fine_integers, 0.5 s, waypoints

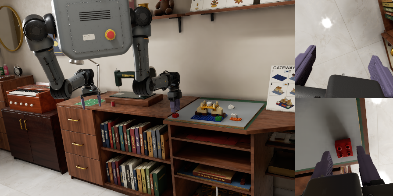R 241 -501 824, 0 0 -100, -56 83 0, 44. L 463 -12 889, 0 0 -100, 0 -100 0, 94. Base. Camera -1371 257 1367, 91 -33 -25, -36 -93 -9
24057,-50148,82389,9122,-30040,-48,4438,46335,-1155,88922,-31413,0,-8,9400,0,0,0

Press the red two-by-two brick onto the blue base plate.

24173,-50051,81727,9075,-30086,-50,4438,46291,-1170,88891,-31416,0,0,9400,4,-18,0
